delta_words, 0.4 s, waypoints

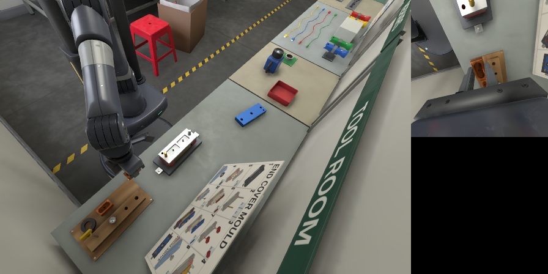R -183 592 228, 0 100 0, 78 0 -62, 26. Base. Camera 721, 8 85 52, 100 -9 0

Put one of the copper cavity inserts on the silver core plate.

R right 106 up 3 away 100 tipaway 0 close 26 B500500500
